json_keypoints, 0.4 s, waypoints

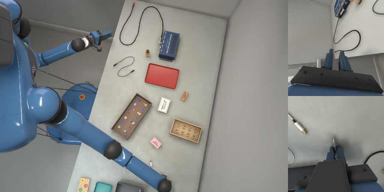R 363 -725 13, 0 0 -100, 78 -63 0, 12. L 480 218 144, 92 15 -36, -35 -6 -93, 21. Base. Camera 329 -554 1501, 12 22 -97, 89 -45 0
{"right": {"points": [362.7, -725.5, 133.0, 350.3, -715.4, 13.0, 374.8, -735.3, 13.0]}, "left": {"points": [369.6, 200.0, 186.6, 473.0, 216.6, 124.3, 487.6, 218.9, 162.9]}, "base": [0.0, 0.0, 0.000]}

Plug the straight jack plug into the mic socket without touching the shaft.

{"right": {"points": [362.8, -725.7, 152.6, 354.9, -719.2, 32.6, 370.4, -731.8, 32.5]}, "left": {"points": [369.7, 200.0, 186.6, 473.0, 216.5, 124.3, 487.6, 218.8, 162.9]}, "base": [0.0, -0.2, 0.000]}
